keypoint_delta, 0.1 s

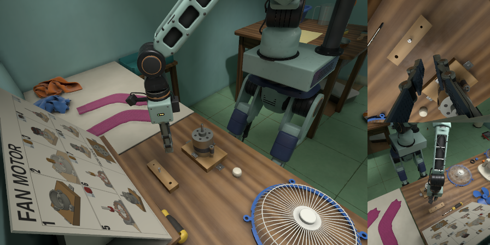R -95 469 481, 0 100 0, -10 0 99, 22. Base. Camera 1338, -6 63 78, 100 10 0

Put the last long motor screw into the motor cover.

R477517480513499495487500497
